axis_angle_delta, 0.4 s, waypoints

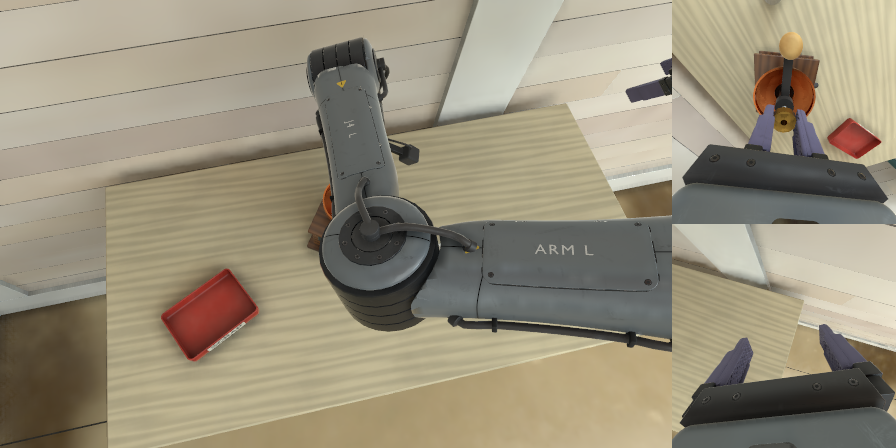R 339 -255 266, 49 -2 -87, 8 -100 6, 94. L 486 353 231, 0 0 -100, -50 87 0, 29. Base. Camera 165 598 955, 34 -22 -92, -55 -84 0

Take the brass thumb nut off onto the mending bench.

right position: 0.0 0.0 0.1
left position: -0.5 2.0 1.3; rotation: 0.00 0.00 -1.00 14.3; gripper: 0.0
base: 0.0 0.0 0.0
